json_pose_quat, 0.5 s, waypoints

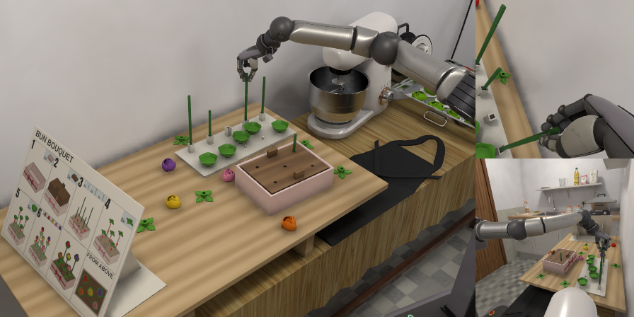R 432 -682 314, -1 -2 -100, 61 -79 0, 0, tips 13 33 104, 20 46 105, 5 44 105, -8 34 52. Base. Camera 1140 714 1167, -35 -72 -59, -91 42 2
{"arm": {"position": [0.432, -0.682, 0.314], "rotation": [0.005, 0.947, 0.322, -0.008], "gripper": 0.000, "thumb": [0.013, 0.033, 0.104], "index": [0.020, 0.046, 0.105], "middle": [0.005, 0.044, 0.105], "ring": [-0.008, 0.034, 0.052]}, "base": [0.000, 0.000, 0.000]}

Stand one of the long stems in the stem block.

{"arm": {"position": [0.422, -0.669, 0.374], "rotation": [0.004, 0.941, 0.338, -0.008], "thumb": [0.013, 0.036, 0.103], "index": [0.020, 0.044, 0.105], "middle": [0.005, 0.043, 0.104], "ring": [-0.008, 0.035, 0.051]}}
